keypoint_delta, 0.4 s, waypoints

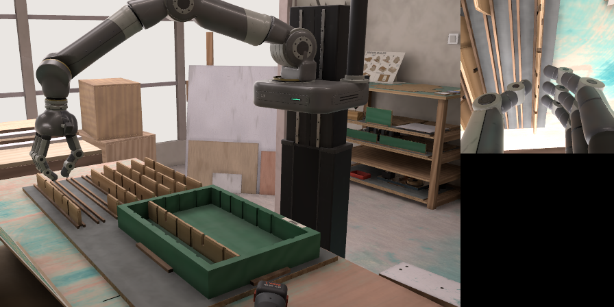R -493 382 1308, -6 100 -4, -81 -7 -58, 17, tips 0 -21 176, 30 19 178, 0 19 178, -30 19 178. Base. Camera 502, 0 25 97, 100 0 0

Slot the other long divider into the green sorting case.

R488519508495499498503500503t500501500i500500500m500500500r500500500 B500500499
